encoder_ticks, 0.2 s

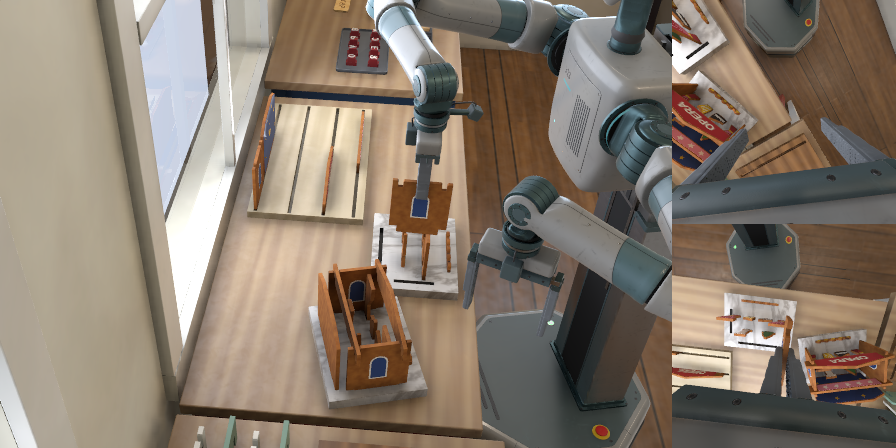R joints 105 3 -91 101 -75 88 -68, 477 112 283, 0 -1 -100, 25 97 -1, 7. L joints 100 84 -86 130 -80 100 -79, 399 447 257, 0 0 -100, -81 58 0, 128. Torso joints 724. Base. Camera 878 1407 1343, -13 -75 -65, -99 15 3
3243,2079,1017,3193,1191,3046,1276,7,3188,3005,1067,3528,1132,3184,1150,128,724,0,0,2048

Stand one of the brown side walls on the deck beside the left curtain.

3195,2066,968,3207,1132,2994,1279,0,3188,3004,1068,3528,1133,3184,1151,128,724,0,0,2048
